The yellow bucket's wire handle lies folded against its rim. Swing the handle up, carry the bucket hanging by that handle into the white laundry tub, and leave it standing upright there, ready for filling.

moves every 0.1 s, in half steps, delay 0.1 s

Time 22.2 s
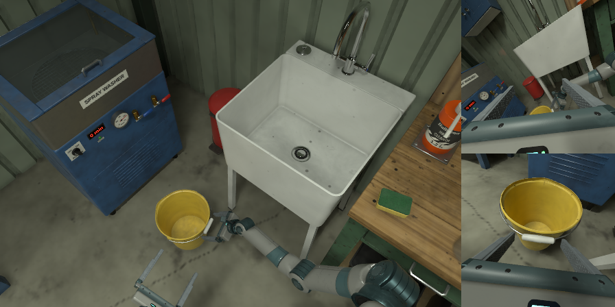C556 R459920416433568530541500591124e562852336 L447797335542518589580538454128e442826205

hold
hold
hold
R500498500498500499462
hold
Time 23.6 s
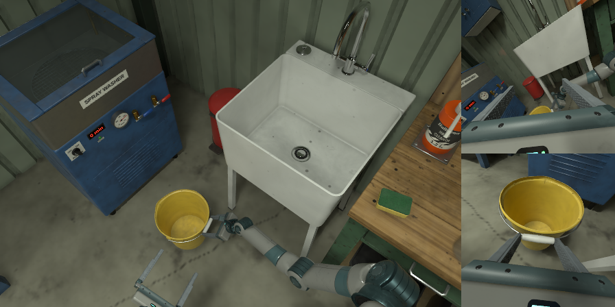C556 R458920417434569530541500591090e560851338 L447797335542518589580538454128e442826205

R495438502500498500500
R487420506501498498505
R478408509
R468402514499500497500
R457402519499500497500
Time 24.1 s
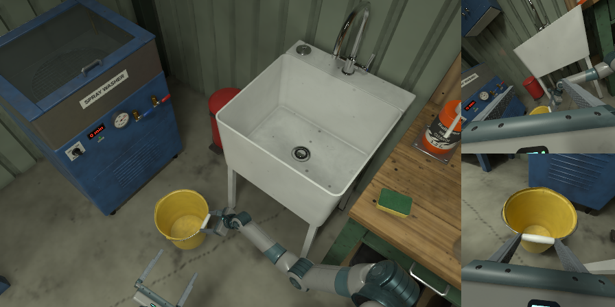C556 R456909418434570529541500591090e559851337 L447797335542518589580538454128e442826205

R447408526499500497500
R437416529499500497500e443450544
R430426533499500497500e438438553
R424434536499500496500
R419444538
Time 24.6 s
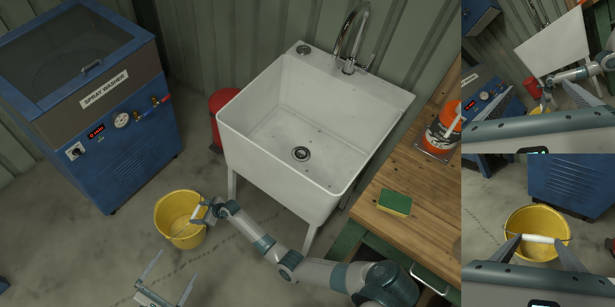C556 R444890423436571528541500591090e549843343 L447797335542518589580538454128e442826205

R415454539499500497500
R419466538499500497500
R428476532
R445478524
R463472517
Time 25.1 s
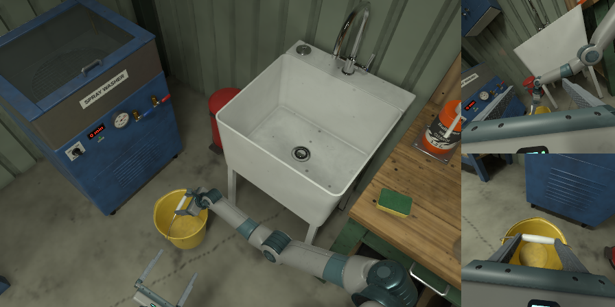C556 R427883430438574528541500591090e534824355 L447797335542518589580538454128e442826205

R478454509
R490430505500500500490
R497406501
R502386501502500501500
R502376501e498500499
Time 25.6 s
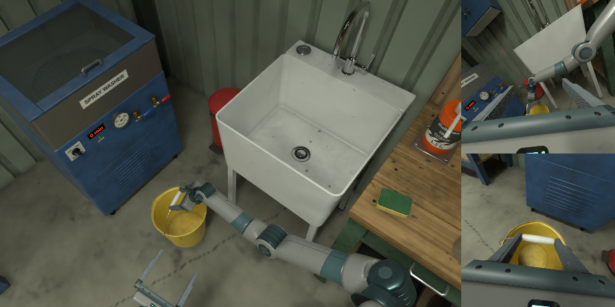C556 R423872432439574527541500591089e529816358 L447797335542518589580538454128e442826205

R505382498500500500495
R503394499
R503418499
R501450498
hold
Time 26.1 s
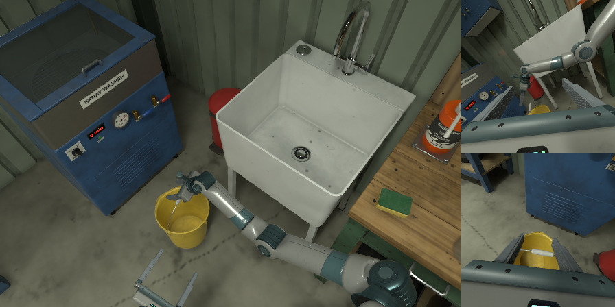C556 R423850432438574528541500591074e528815358 L447797335542518589580538454128e442826205

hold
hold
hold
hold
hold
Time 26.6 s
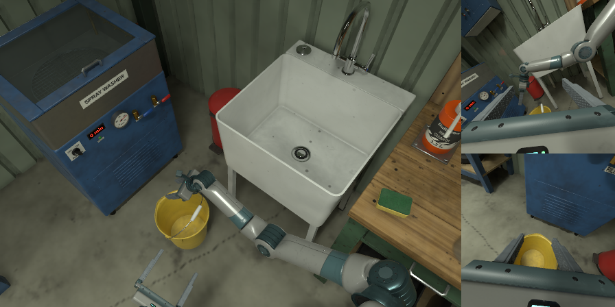C556 R423849432438574528541500591074e528814358 L447797335542518589580538454128e442826205

hold
hold
R503498499500500500540
R510504497500500500540
R518514491500500500540
R532528486500500500520
